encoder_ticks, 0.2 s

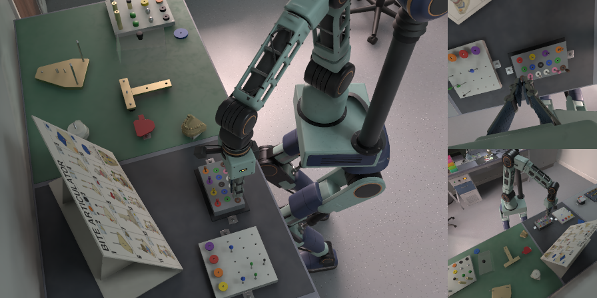R joints -47 11 3 109 0 60 33, 299 322 84, 0 0 -100, 30 -95 0, 6. Torso joints 239. Base. Camera 325 976 1138, 0 -60 -80, -100 1 -1
1511,2170,2084,3293,2043,2731,2424,6,239,0,0,2048

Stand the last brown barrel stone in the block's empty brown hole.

1512,2177,2085,3304,2042,2712,2425,0,239,0,0,2048
